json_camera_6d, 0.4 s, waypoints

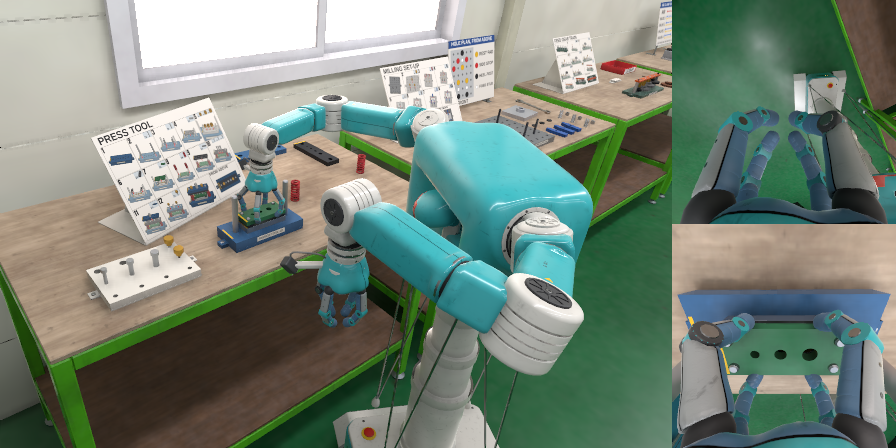R -206 -34 1419, -7 85 52, 99 11 -3, 76, tips 0 -46 123, 46 0 123, 0 43 123, -43 0 123. L 5 154 867, -8 85 53, -78 -38 49, 19, tips 0 16 123, 16 0 123, 0 -16 123, -16 0 123. Base. Camera 801, 7 -85 -53
{"right": {"position": [-0.206, -0.034, 1.419], "rotation": [0.081, -0.518, 0.851, 0.994, 0.105, -0.030], "gripper": 0.076, "thumb": [0.000, -0.046, 0.123], "index": [0.046, 0.000, 0.123], "middle": [0.000, 0.043, 0.123], "ring": [-0.043, 0.000, 0.123]}, "left": {"position": [0.005, 0.154, 0.867], "rotation": [-0.617, 0.374, -0.692, -0.783, -0.380, 0.493], "gripper": 0.019, "thumb": [0.000, 0.016, 0.123], "index": [0.016, 0.000, 0.123], "middle": [0.000, -0.016, 0.123], "ring": [-0.016, 0.000, 0.123]}, "base": [0.000, 0.000, 0.000]}

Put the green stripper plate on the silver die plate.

{"right": {"position": [-0.205, -0.034, 1.420], "rotation": [0.082, -0.518, 0.852, 0.994, 0.106, -0.031], "gripper": 0.091, "thumb": [0.000, -0.055, 0.123], "index": [0.055, 0.000, 0.123], "middle": [0.000, 0.054, 0.123], "ring": [-0.054, 0.000, 0.123]}, "left": {"position": [0.005, 0.154, 0.867], "rotation": [-0.617, 0.374, -0.693, -0.783, -0.380, 0.493], "gripper": 0.018, "thumb": [0.000, 0.015, 0.123], "index": [0.016, 0.000, 0.123], "middle": [0.000, -0.016, 0.123], "ring": [-0.016, 0.000, 0.123]}, "base": [0.000, 0.000, 0.000]}
